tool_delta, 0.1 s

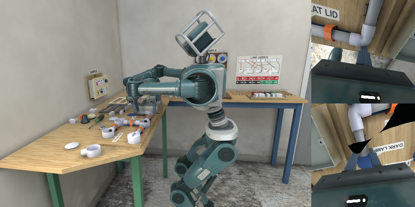R -145 382 1230, 21 98 -4, -20 0 -98, 36. L -20 384 1205, 0 100 0, 19 0 98, 0. Base. Camera 1277, -1 26 96, 100 4 0

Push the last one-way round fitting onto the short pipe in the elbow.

R509493474502499491500 L503494474500500499501 B500500500
